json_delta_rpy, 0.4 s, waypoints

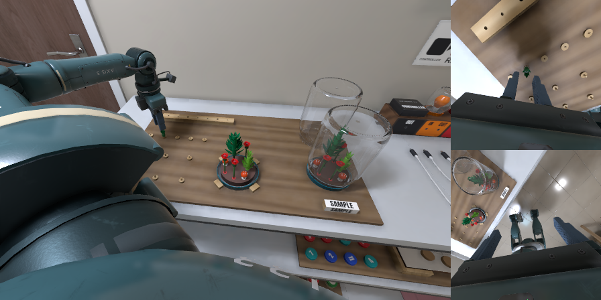R 408 -85 1274, 0 0 -100, 0 -100 0, 110. L 293 611 893, 1 0 -100, -9 -100 0, 29. Base. Head 47 44. Camera 86 60 1295, 49 52 -70, 73 -69 0

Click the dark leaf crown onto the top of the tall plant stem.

{"right": {"position": {"x": 0.0, "y": 0.0, "z": -0.1}}, "left": {"position": {"x": 5.0, "y": -1.2, "z": -31.1}, "rotation": {"roll": 0.1, "pitch": 0.0, "yaw": 0.0}}, "base": {"forward": 0.1, "left": -0.1, "turn_left": 0.0}}
